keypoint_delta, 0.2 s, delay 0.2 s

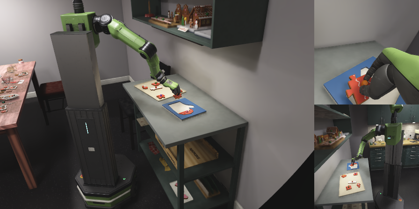R 116 738 1615, 31 93 19, 80 -15 -58, 4, tips 15 34 124, 15 61 125, 7 44 70, -10 40 62. Base. Camera 835, -2 45 89, 100 5 0

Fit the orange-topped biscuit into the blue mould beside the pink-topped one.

R570521423461506496459511509t500503499i500498499m500500500r500500501 B500500500
